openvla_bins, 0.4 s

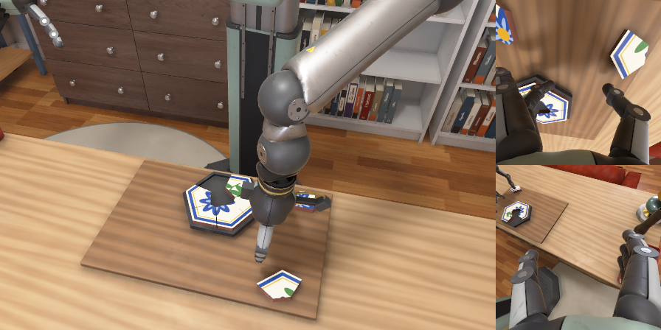R -486 -256 866, 20 98 -8, -97 18 -19, 126, tips 0 -75 145, 23 74 147, 0 74 147, -23 74 147. L 32 127 760, -9 65 76, -19 73 -65, 76, tips 0 48 145, 23 -100 131, 0 -46 147, -23 -102 129. Base. Camera 693, 0 -71 -70

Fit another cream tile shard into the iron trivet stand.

128 128 128 128 128 128 255 128 128 128 128 128 128 128 128 128 128 128 128 146 170 91 125 31 102 155 128 128 128 128 128 128 128 128 128 128 127 127 128 128 128
